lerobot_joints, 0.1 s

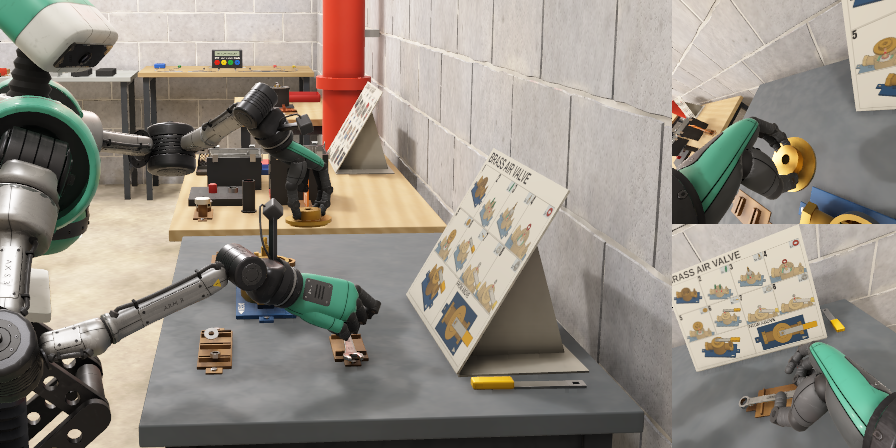R joints -11 42 19 126 53 -48 60, 496 -287 60, 40 69 -60, 86 -50 0, 17, tips 17 25 107, 17 69 108, 6 44 74, -10 40 66, -21 39 60. L joints 83 29 -65 108 41 -115 89, 529 92 146, 1 0 -100, -86 -51 -1, 37, tips 15 -21 124, 24 -74 125, 6 -73 125, -10 -43 56, -22 -42 51. Torso joints 222. Base. Camera 66 -1832 534, 25 95 -20, 97 -26 0
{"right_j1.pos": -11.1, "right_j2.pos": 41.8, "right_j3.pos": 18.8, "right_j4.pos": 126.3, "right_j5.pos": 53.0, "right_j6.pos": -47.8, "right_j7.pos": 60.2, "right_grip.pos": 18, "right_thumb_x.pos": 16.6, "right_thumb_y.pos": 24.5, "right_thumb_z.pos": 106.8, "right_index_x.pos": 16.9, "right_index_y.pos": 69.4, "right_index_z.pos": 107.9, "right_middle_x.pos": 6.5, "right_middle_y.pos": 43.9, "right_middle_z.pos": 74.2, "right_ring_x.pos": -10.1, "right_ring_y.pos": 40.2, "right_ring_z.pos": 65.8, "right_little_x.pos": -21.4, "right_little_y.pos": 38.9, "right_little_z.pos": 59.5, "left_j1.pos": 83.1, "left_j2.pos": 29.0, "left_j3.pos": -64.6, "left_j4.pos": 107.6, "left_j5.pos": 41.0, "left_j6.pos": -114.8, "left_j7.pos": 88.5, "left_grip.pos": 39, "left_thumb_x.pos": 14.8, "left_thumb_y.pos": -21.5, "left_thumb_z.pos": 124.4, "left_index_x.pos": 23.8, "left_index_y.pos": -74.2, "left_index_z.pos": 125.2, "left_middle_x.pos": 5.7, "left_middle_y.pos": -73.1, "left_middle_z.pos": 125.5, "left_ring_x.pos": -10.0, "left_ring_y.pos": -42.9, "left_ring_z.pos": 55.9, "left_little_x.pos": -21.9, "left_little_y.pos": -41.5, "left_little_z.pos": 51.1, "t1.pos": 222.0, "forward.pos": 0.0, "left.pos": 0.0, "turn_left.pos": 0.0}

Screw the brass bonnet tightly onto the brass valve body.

{"right_j1.pos": -11.1, "right_j2.pos": 41.8, "right_j3.pos": 18.9, "right_j4.pos": 126.3, "right_j5.pos": 53.0, "right_j6.pos": -47.8, "right_j7.pos": 60.2, "right_grip.pos": 18, "right_thumb_x.pos": 16.5, "right_thumb_y.pos": 24.7, "right_thumb_z.pos": 106.8, "right_index_x.pos": 16.1, "right_index_y.pos": 70.2, "right_index_z.pos": 107.8, "right_middle_x.pos": 6.5, "right_middle_y.pos": 44.0, "right_middle_z.pos": 74.2, "right_ring_x.pos": -10.1, "right_ring_y.pos": 40.2, "right_ring_z.pos": 65.8, "right_little_x.pos": -21.4, "right_little_y.pos": 39.2, "right_little_z.pos": 59.3, "left_j1.pos": 94.8, "left_j2.pos": 30.4, "left_j3.pos": -75.9, "left_j4.pos": 113.6, "left_j5.pos": 55.1, "left_j6.pos": -115.6, "left_j7.pos": 103.9, "left_grip.pos": 23, "left_thumb_x.pos": 17.9, "left_thumb_y.pos": -52.9, "left_thumb_z.pos": 114.4, "left_index_x.pos": 22.2, "left_index_y.pos": -58.6, "left_index_z.pos": 121.4, "left_middle_x.pos": 5.5, "left_middle_y.pos": -57.7, "left_middle_z.pos": 120.4, "left_ring_x.pos": -10.3, "left_ring_y.pos": -42.3, "left_ring_z.pos": 56.0, "left_little_x.pos": -21.4, "left_little_y.pos": -41.5, "left_little_z.pos": 51.0, "t1.pos": 221.5, "forward.pos": 0.1, "left.pos": 0.1, "turn_left.pos": 0.0}
